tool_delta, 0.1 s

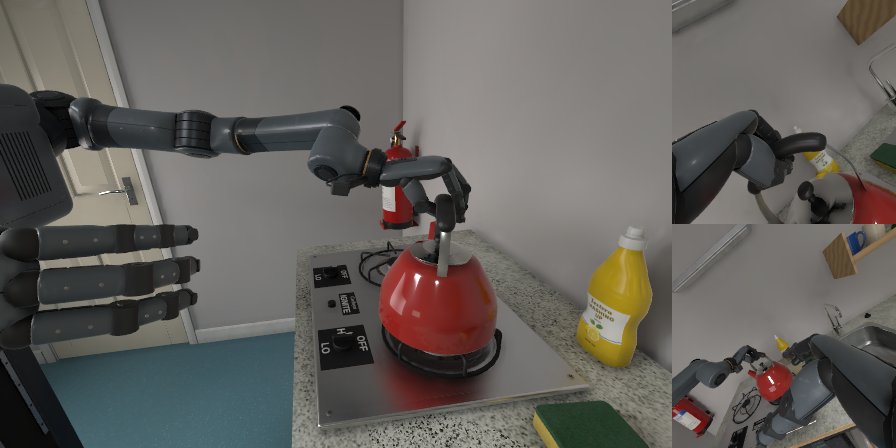R -178 93 221, 27 33 90, 96 -1 -29, 96, tips 17 -13 122, 29 106 124, 6 107 125, -18 107 121. L 178 178 469, 57 81 -12, -79 58 17, 0, tips 17 -41 121, 24 -50 124, 6 -48 120, -12 -45 119. Camera 406, -3 36 93, 100 7 0

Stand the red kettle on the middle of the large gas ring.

R500499499500500500500 L500503503t503484494i499512495m500501500r500502500
